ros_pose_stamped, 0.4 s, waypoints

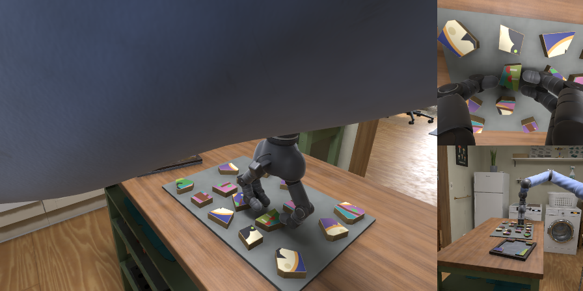R 657 -298 38, 1 3 -100, 0 100 3, 42, tips 0 -33 159, 15 31 160, -15 31 160. Base. Camera 259 -584 403, 60 70 -39, 76 -65 0
pose: {position: {x: 0.6569, y: -0.2981, z: 0.0380}, orientation: {x: -0.002, y: 1.000, z: 0.014, w: 0.003}}
gripper: {position: 0.0416}
thumb: {thumb_x: 0.0000, thumb_y: -0.0326, thumb_z: 0.1590}
index: {index_x: 0.0152, index_y: 0.0314, index_z: 0.1603}
middle: {middle_x: -0.0152, middle_y: 0.0315, middle_z: 0.1605}
base: {forward: 0.0000, left: 0.0000, turn_left: 0.000}

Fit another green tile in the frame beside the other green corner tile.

pose: {position: {x: 0.6606, y: -0.2968, z: 0.0251}, orientation: {x: -0.003, y: 1.000, z: 0.015, w: 0.003}}
gripper: {position: 0.0414}
thumb: {thumb_x: 0.0000, thumb_y: -0.0328, thumb_z: 0.1591}
index: {index_x: 0.0152, index_y: 0.0315, index_z: 0.1602}
middle: {middle_x: -0.0152, middle_y: 0.0316, middle_z: 0.1604}
base: {forward: 0.0001, left: 0.0008, turn_left: 0.000}
